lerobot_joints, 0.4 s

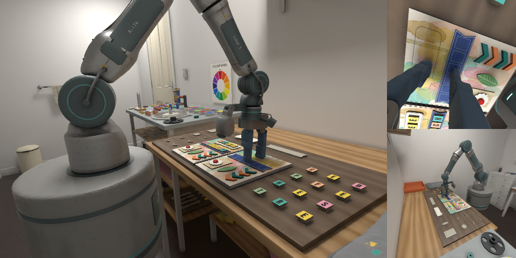R joints -7 34 117 -2 34 -99, 483 48 40, -9 -3 -100, -95 -30 9, 43. Torso joints 136. Camera 186 -606 319, 17 96 -23, 98 -19 -7
{"j1.pos": -6.6, "j2.pos": 34.1, "j3.pos": 116.7, "j4.pos": -1.7, "j5.pos": 34.3, "j6.pos": -99.4, "grip.pos": 47, "t1.pos": 135.7}

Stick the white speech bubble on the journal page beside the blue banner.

{"j1.pos": -10.1, "j2.pos": 32.1, "j3.pos": 113.9, "j4.pos": -1.0, "j5.pos": 39.4, "j6.pos": -96.6, "grip.pos": 57, "t1.pos": 135.4}
